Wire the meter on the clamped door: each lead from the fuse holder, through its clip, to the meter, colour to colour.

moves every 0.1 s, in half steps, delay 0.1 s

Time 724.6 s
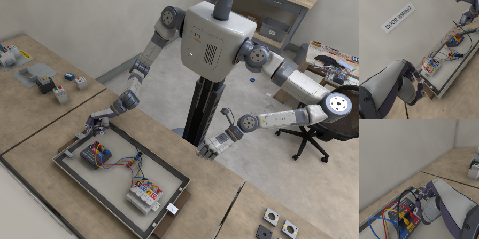C549 R433709387482563425402495518000t518536607i519555609m507545563r490543556l478541551e471697500 L553685360463591479580542543006t518468606i518438608m507456574r490460566l479460559e666623393

R497528490
R498516494 L502500499
hold
hold
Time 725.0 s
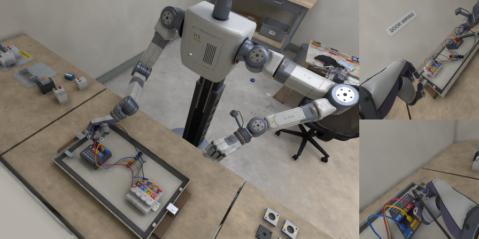C549 R432713385482563424402495519000t518536607i519555609m507545563r490543556l478541551e472697499 L554684359461590480580544542006t518468606i518438608m507456574r490460566l479460559e668621394

hold
hold
hold
R500506503
R501514504
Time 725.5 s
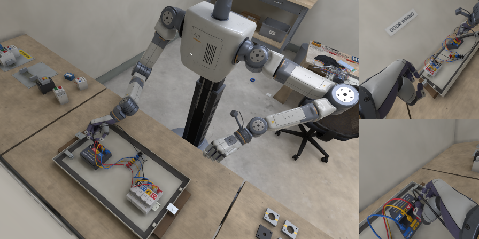C549 R432714386482563424402495518000t518536607i519555609m507545563r490543556l478541551e472697499 L554684359461590480580544542006t518468606i518438608m507456574r490460566l479460559e668621394

R501518504
R501516502
R500514500t503525482i506475480
R500516500
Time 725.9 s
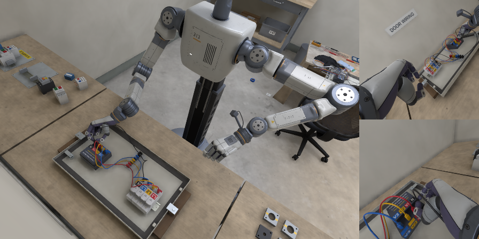C549 R432716386482563424402494519000t518536607i519555609m507545563r490543556l478541551e473698500 L554684359461590480580544542006t518468606i518438608m507456574r490460566l479460559e668621394

hold
hold
hold
R499514498e496498501
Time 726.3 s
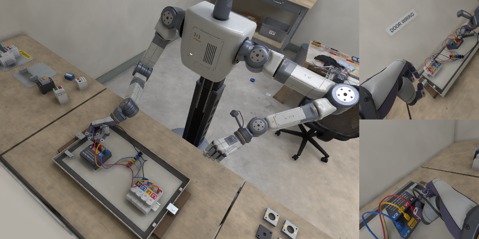C549 R432716386482563424402494519000t518536607i519555609m507545563r490543556l478541551e473698500 L555684359461590480580544542006t518468606i518438608m507456574r490460566l479460559e668621394

R499520498
R499520498
R500520500
hold
